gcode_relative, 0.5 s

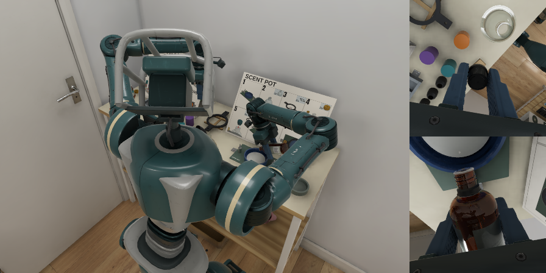R 467 -102 83, 1 -47 -88, 100 3 0, 44. L 419 230 261, -1 -2 -100, -90 -44 2, 24. Base. Camera -338 -396 855, 60 48 -64, 62 -79 -2

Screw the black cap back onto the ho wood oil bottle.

T1 G91 G1 X-1.2 Y0.9 Z-5.9 A21.3 B0.3 C0.2 S35.6
T2 G91 G1 X0.0 Y0.0 Z0.0 A0.0 B0.0 C0.0 S14.7
